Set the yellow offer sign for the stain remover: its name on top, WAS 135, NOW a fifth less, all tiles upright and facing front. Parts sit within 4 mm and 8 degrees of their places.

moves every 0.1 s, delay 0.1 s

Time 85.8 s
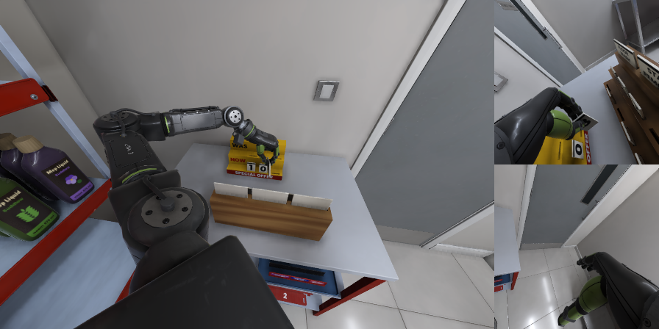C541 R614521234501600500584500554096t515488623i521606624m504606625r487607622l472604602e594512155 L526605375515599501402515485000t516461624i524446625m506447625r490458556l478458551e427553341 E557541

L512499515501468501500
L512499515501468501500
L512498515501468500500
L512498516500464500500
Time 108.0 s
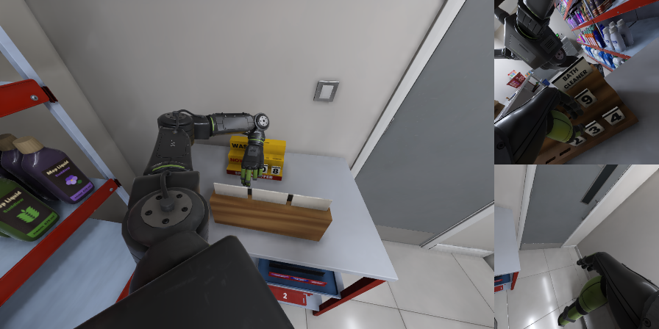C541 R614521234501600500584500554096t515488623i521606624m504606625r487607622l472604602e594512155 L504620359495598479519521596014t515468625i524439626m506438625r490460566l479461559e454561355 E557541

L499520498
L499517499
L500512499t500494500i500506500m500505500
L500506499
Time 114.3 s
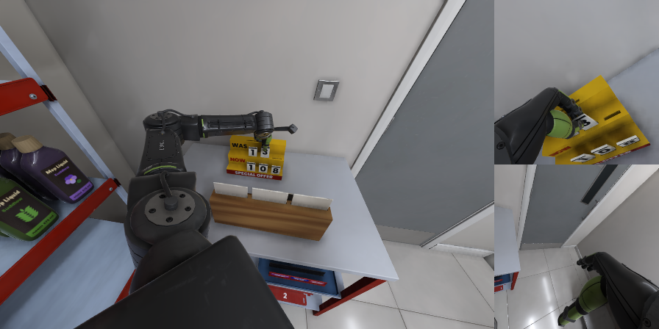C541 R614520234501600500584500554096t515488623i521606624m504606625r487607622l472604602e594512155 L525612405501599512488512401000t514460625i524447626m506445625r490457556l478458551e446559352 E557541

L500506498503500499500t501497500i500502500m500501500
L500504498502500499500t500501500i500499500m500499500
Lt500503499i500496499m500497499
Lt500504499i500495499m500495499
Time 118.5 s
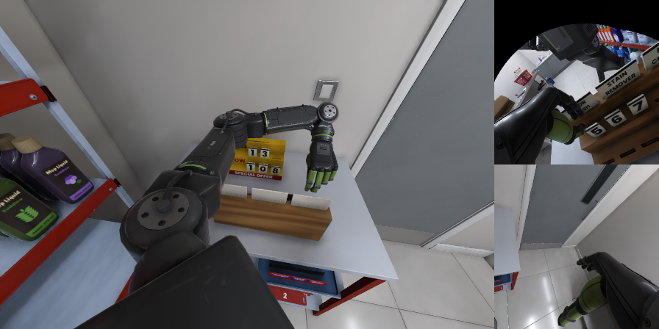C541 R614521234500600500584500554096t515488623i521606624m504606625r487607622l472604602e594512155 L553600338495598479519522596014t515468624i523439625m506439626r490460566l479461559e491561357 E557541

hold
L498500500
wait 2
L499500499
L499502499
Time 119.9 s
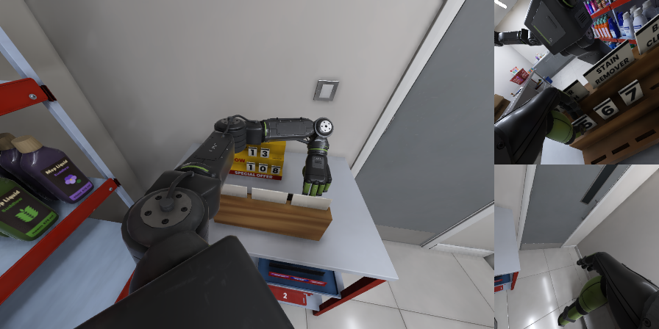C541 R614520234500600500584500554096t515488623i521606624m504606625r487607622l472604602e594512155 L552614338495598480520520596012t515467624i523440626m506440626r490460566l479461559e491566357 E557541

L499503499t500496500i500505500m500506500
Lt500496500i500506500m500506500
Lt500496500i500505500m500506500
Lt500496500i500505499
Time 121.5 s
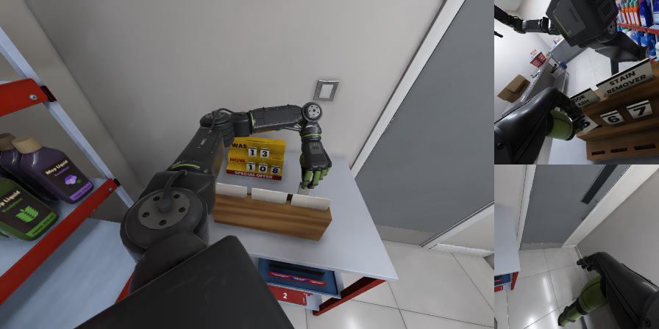C541 R614521234500600500584500554096t515488623i521606624m504606625r487607622l472604602e594512155 L551603343502598481488519597000t515463625i524448626m506448626r491460558l479460553e481561358 E557541

L490498531501453499500
L490499534501451500500r499499499l500499499
L490499537501451500500
L490499538501451500500
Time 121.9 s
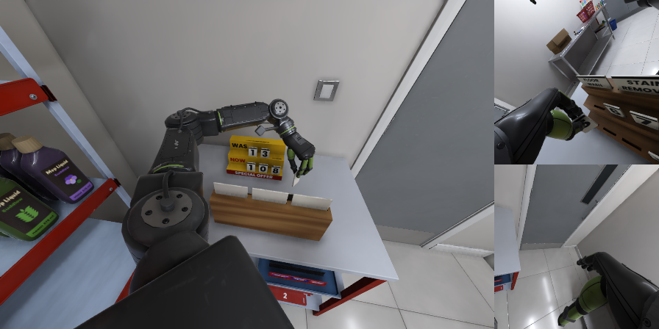C542 R614520234501600500584500554096t515488623i521606624m504606625r487607622l472604602e594512155 L548603357513598488427518566000t515463625i524448626m506448626r490459557l478459552e459560356 E557541

L490499538501450501500r500498499l500499499
L491499537500451501500
L492499535500454501500
L493499533501457501500
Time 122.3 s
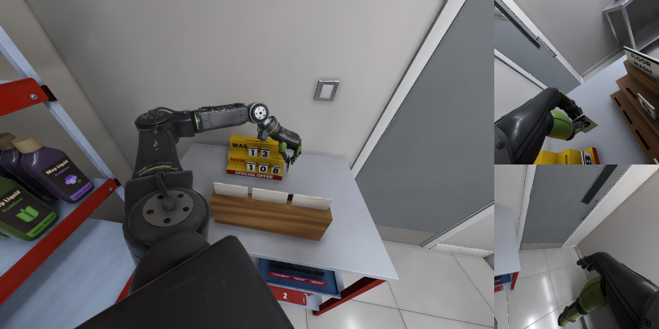C541 R614520234501600500584500554096t515488623i521606624m504606625r487607622l472604602e594512155 L544603377515599500402515492000t515463625i524448626m506448626r490457556l478458551e442557350 E557541

L494499532501458501500
L494498531500458501500
L494499530500457501500
Re500500500 L494499529500456502500e520500509
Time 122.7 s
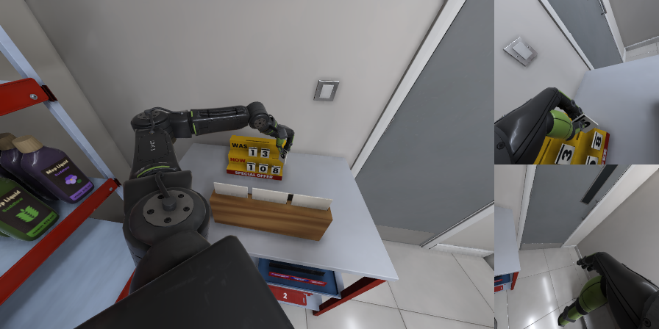C541 R614521234501600500584500554096t515488623i521606624m504606625r487607622l472604602e594512155 L541603391511599508425514436000t515463625i524448626m506448626r490457556l478458551e443557351 E557541

L495498526500457502500
L496497521501462501500
L497499515500470501500
L498499509500479501500
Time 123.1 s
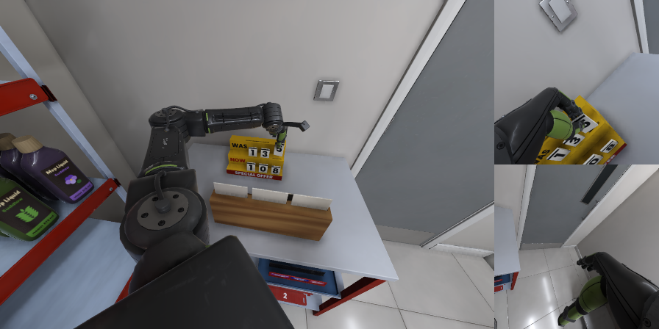C542 R614521234501600500584500554096t515488623i521606624m504606625r487607622l472604602e594512155 L539603401504599512469512406000t515463625i524448626m506448626r490457556l478458551e453558355 E557541

L499500504500488501500
L499501501500495501500
L499500500501498501500
L500500499
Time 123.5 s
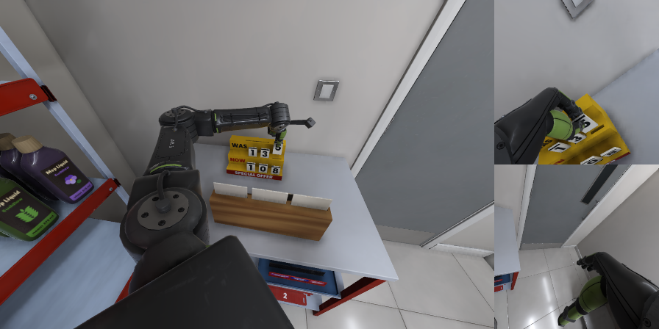C542 R614520234501600500584500554096t515488623i521606624m504606625r487607622l472604602e594512155 L539604402502599512481512403000t515463625i524448626m506448626r490457556l478458551e456558356 E557541

L500500498i498505498m500504498
hold
hold
hold
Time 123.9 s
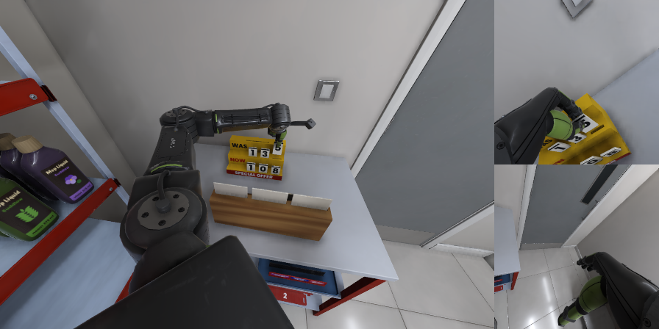C542 R614521234501600500584500554096t515488623i521606624m504606625r487607622l472604602e594512155 L539604402502599513481513403000t515463625i523448626m506448626r490457556l478458551e456558356 E557541

hold
hold
L500498498
hold
hold
L500498499
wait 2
L500501499500501499500
L501504500500502499500
L500507501500502499500
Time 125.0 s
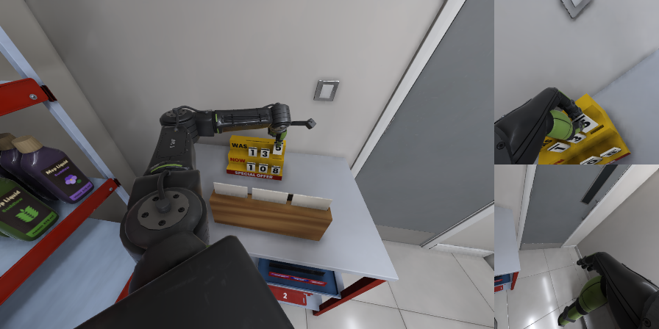C541 R614521234501600500584500554096t515488623i521606624m504606625r487607622l472604602e594512155 L539605402503599513480513403000t515463625i523448626m506448626r490457556l478458551e456558356 E557541

L501509500
L500509500
L500508499
L500506499
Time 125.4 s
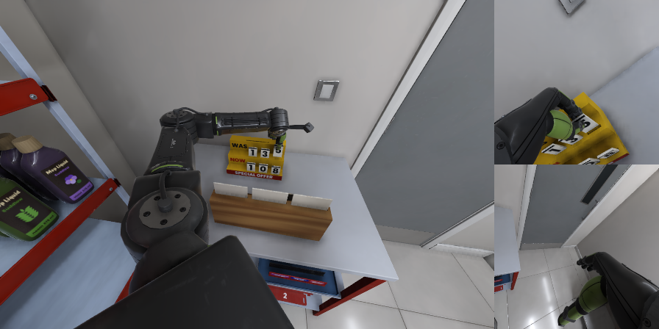C542 R614520234501600500584500554096t515488623i521606624m504606625r487607622l472604602e594512155 L539609403503599512478513403000t515463625i523448626m506448626r490457556l478458551e456559355 E557541

L500505498
L500504498
L499503499
L499502499
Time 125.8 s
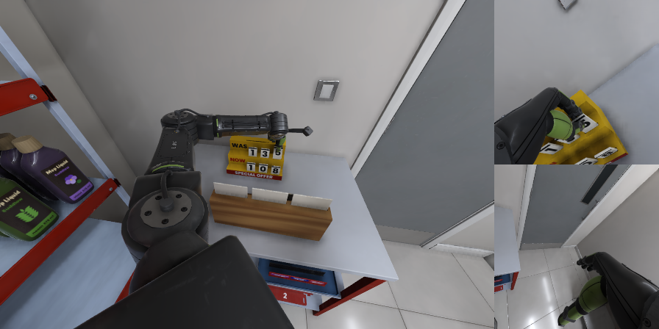C542 R614521234501600500584500554096t515488623i521606624m504606625r487607622l472604602e594512155 L540612403503599512478513403000t515463625i523448626m506448626r490457556l478458551e456560356 E557541

hold
hold
hold
L500503498
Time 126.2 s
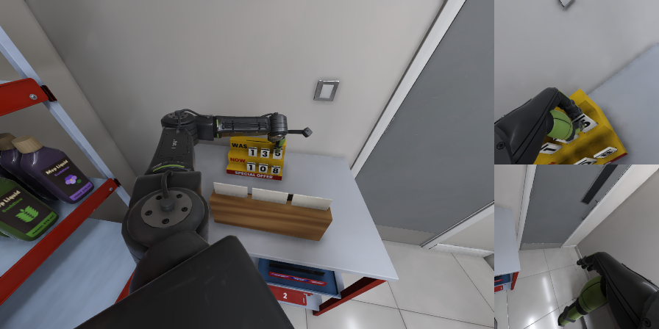C542 R614520234501600500584500554096t515488623i521606624m504606625r487607622l472604602e594512155 L539612403503599512478513403000t515463625i523448626m506448626r490457556l478458551e456560355 E557541

L500506498502500499500t501492498i500503499m500503498
L500506499t500497499i500501499m500501499
L499503499t500501500i500499500m500499500
L499501499501500500500t500503500i500497500m500497500
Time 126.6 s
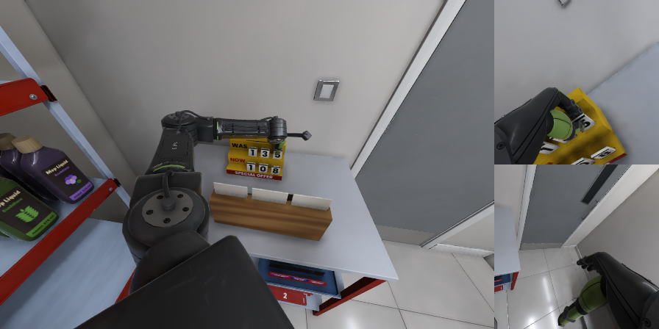C542 R614521234501600500584500554096t515488623i521606624m504606625r487607622l472604602e594512155 L539615403504599514478515403001t515463625i524447626m507447626r490457556l478458551e456561355 E557541

Lt500505500i500495500m500495500
Li499496500
L500498499t500501500i499496500m500495500
L500498499t500499500
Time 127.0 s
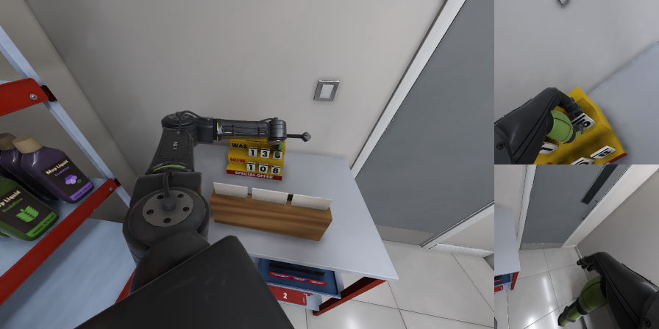C541 R614521234501600500584500554096t515488623i521606624m504606625r487607622l472604602e594512155 L539615403504599515478515404010t515468625i523442626m506444625r490457556l478458551e456561356 E557541

Lm500495501
Lm500495502
Lm500495502
Lm500495502
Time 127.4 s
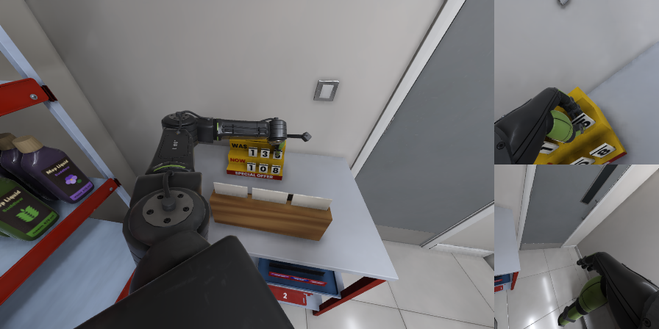C541 R614521234501600500584500554096t515488623i521606624m504606625r487607622l472604602e594512155 L539615403504599515478515404010t515466625i523441626m506443625r490457556l478458551e456561356 E557541

Lm500495502
hold
Lm500495501
hold
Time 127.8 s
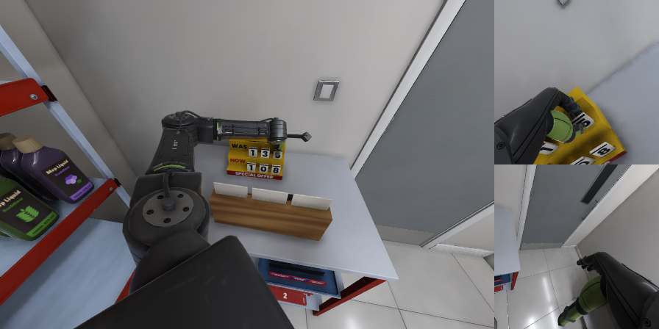C541 R614521234501600500584500554096t515488623i521606624m504606625r487607622l472604602e594512155 L539615403504599515478515404010t515466625i523441626m506442626r490457556l478458551e456561356 E557541

L499495500m500495501
L499490500
L499477500500501500500t500502500i501498500m500493501r500501502l500501501
L499462499500502500500m500494500r500502506l501502505
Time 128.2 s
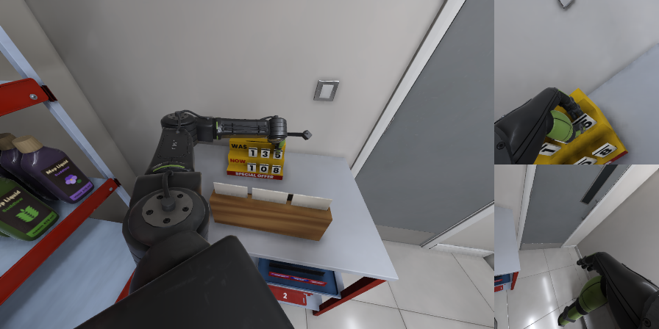C541 R614521234501600500584500554096t515488623i521606624m504606625r487607622l472604602e594512155 L539612403504599515478515404012t515466625i523441626m506438626r490457556l478458551e456561355 E557541

L499451495500506500500t500501500m500500499r500502505l500502504
L497449491500511500500m500504499r500503504l501502506
L496456487500519500500r500502503
L494467482500528500500r500501503l501500504
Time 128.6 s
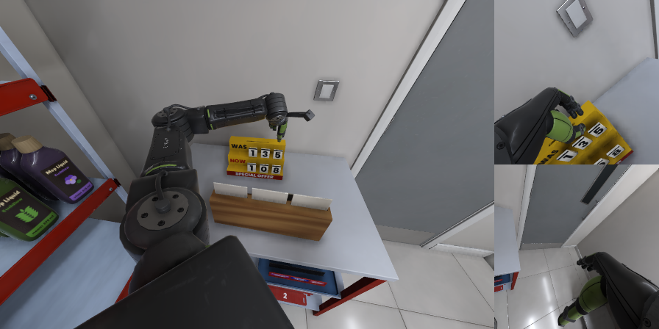C541 R614521234501600500584500554096t515488623i521606624m504606625r487607622l472604602e594512155 L539591400507599514462515409015t515468625i524439626m506438626r490461562l479461557e450556354 E557541

L493479476500536500500l500500502
L492490470500542500500r500500502
L491498465500546500500r500499501
L489500461500548500500r500499501
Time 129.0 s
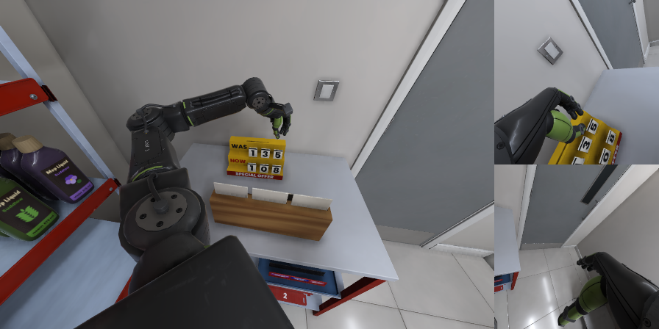C541 R614520234501600500584500554096t515488623i521606624m504606625r487607622l472604602e594512155 L536585388513599508417515447014t515468625i524439626m506438626r490461565l478461559e437555348 E557541

L489499459500548500500r500499501
L490499457500548499500
L490499457499548500500
L490500457499548500500
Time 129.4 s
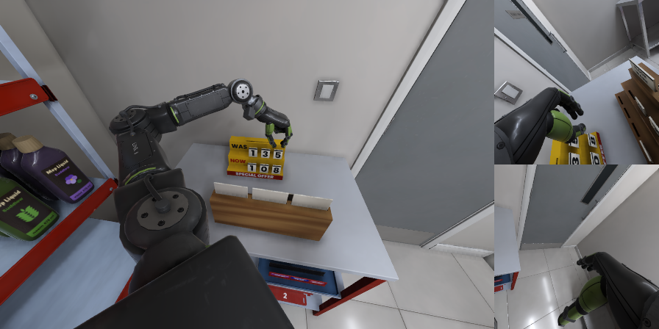C541 R614520234501600500584500554096t515488623i521606624m504606625r487607622l472604602e594512155 L531585370515599498402515514014t515468625i524439626m506438626r490460566l478461559e433554345 E557541

L490500456499548500500
L490500456499548501500
L490500457500548501500
Re500500500 L490500459500548501500e527499514
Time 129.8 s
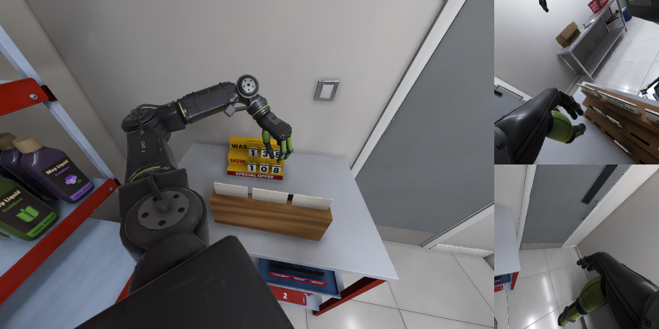C541 R614520234501600500584500554096t515488623i521606624m504606625r487607622l472604602e594512155 L527585354511599489429515568014t515468625i524439626m506438626r490460566l478461559e438555348 E557541

L491500462499547501500
L493500467500545501500
L494501472500540502500
L495500479500533502500
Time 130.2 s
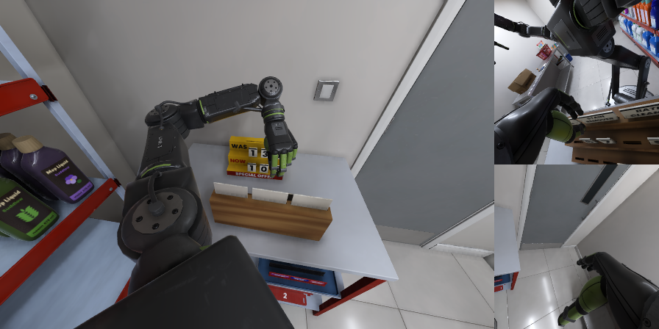C541 R614521234501600500584500554096t515488623i521606624m504606625r487607622l472604602e594512155 L523585337501599485494515599014t515468625i524439626m506438626r490460566l478461559e453555355 E557541

L496500485500524501500
L497501490500515501500
L498501495500507501500
L499501498500503500500
